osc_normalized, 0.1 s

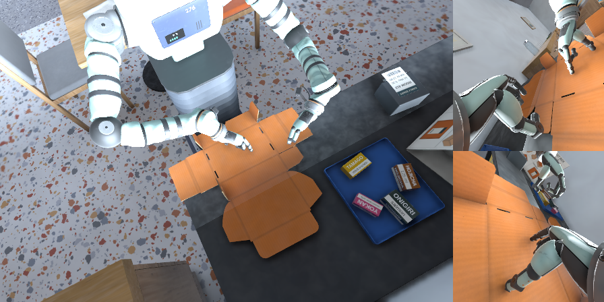R 460 -7 793, 5 4 -100, 73 68 7, 61, tips 13 -11 102, 13 90 103, 5 37 62. L 556 161 853, 21 -40 -89, -43 78 -45, 28, tips 13 -11 90, 13 -68 91, 5 -37 62. Base. Camera 829 -126 1682, -39 7 -92, 45 88 -12

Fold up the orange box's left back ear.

[0.002, -0.006, 0.008, 0.029, -0.030, -0.005, -0.13, 0.000, 0.000, 0.000, 0.000, 0.000, 0.000, 0.000, 0.000, 0.000, 0.096, 0.015, -0.083, -0.008, -0.002, -0.003, 0.30, 0.000, 0.000, 0.000, 0.000, 0.000, 0.000, 0.000, 0.000, 0.000, 0.000, 0.000, 0.000]
